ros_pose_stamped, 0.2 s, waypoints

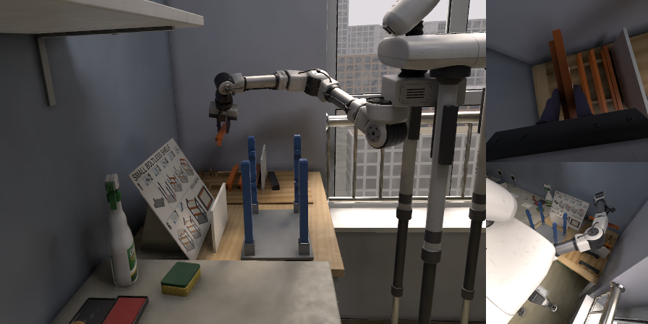R 827 -242 243, 15 -47 -87, -99 -2 -15, 24. Base. Camera 552 1347 579, 12 -95 -28, -99 -11 -5
pose: {position: {x: 0.8267, y: -0.2422, z: 0.2435}, orientation: {x: 0.677, y: -0.690, z: 0.227, w: 0.117}}
gripper: {position: 0.0242}
base: {forward: 0.0000, left: 0.0000, turn_left: 0.000}

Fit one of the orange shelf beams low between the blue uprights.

pose: {position: {x: 0.8046, y: -0.2142, z: 0.2771}, orientation: {x: 0.666, y: -0.690, z: 0.269, w: 0.088}}
gripper: {position: 0.0138}
base: {forward: 0.0000, left: 0.0002, turn_left: 0.000}
